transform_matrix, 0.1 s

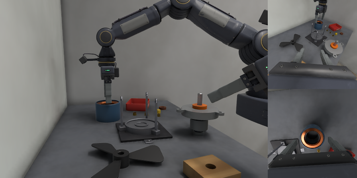R 567 -457 89, 0 0 -100, -25 -97 0, 110. L 443 -36 157, 35 -77 -53, -91 -41 0, 56. Base. Camera 790 266 235, -42 -90 -15, -91 42 -1
right matrix: 0.969 -0.248 0.000 0.567 -0.248 -0.969 0.002 -0.457 -0.001 -0.002 -1.000 0.089; gripper: 0.110
left matrix: 0.218 -0.911 0.350 0.443 -0.484 -0.412 -0.772 -0.036 0.848 -0.001 -0.531 0.157; gripper: 0.056
base: 0.000 0.000 0.000

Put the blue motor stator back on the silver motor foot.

right matrix: 0.969 -0.248 0.000 0.568 -0.248 -0.969 0.002 -0.457 0.000 -0.002 -1.000 0.078
left matrix: 0.217 -0.911 0.350 0.443 -0.484 -0.412 -0.772 -0.036 0.848 -0.001 -0.530 0.157
